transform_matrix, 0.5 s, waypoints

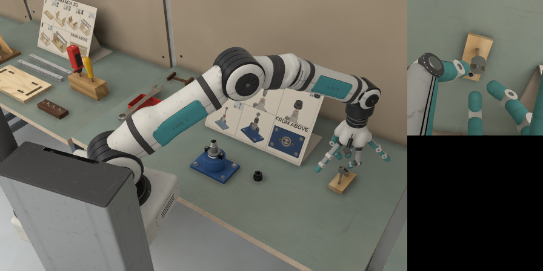R 524 -513 949, 0 1 -100, 85 53 1, 31, tips 0 -24 146, 113 -37 129, 14 19 146, -14 19 146, -112 -37 129. Base. Camera -502 -493 1864, 70 32 -64, 38 -92 -5
matrix: -0.529 0.849 0.002 0.524 0.849 0.529 0.008 -0.513 0.005 0.006 -1.000 0.949; gripper: 0.031; thumb: 0.000 -0.024 0.146; index: 0.113 -0.037 0.129; middle: 0.014 0.019 0.146; ring: -0.014 0.019 0.146; little: -0.112 -0.037 0.129
base: 0.000 0.000 0.000

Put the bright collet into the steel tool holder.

matrix: -0.529 0.849 0.003 0.569 0.849 0.529 0.006 -0.525 0.003 0.006 -1.000 0.904; gripper: 0.033; middle: 0.015 0.020 0.146; ring: -0.014 0.020 0.146; little: -0.112 -0.036 0.129
